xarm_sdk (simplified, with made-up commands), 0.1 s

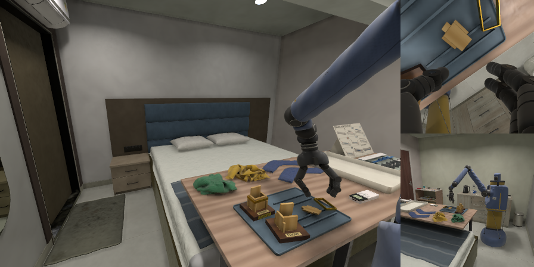R 391 -798 135, -30 -4 -95, -70 -66 25, 62, tips 0 -43 176, 15 42 178, -15 42 178. Base. Head -32 13. Camera 132 -56 524, 83 -51 -22, -52 -85 0
arm.set_servo_cartesian([391.4, -798.1, 135.2, 165.0, 10.0, -49.4])
arm.set_gripper_position(346)
arm.move_thumb(0.0, -42.6, 176.5)
arm.move_index(15.2, 41.5, 178.3)
arm.move_middle(-15.2, 42.2, 177.9)
base.move(0.0, 0.0, 0.0)
head.move(-31.6, 12.5)

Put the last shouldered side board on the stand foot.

arm.set_servo_cartesian([389.1, -813.1, 116.1, 168.2, 15.3, -30.0])
arm.move_thumb(0.0, -42.7, 176.6)
arm.move_index(15.2, 41.9, 178.3)
arm.move_middle(-15.2, 41.8, 177.8)
base.move(0.1, 0.0, 0.0)
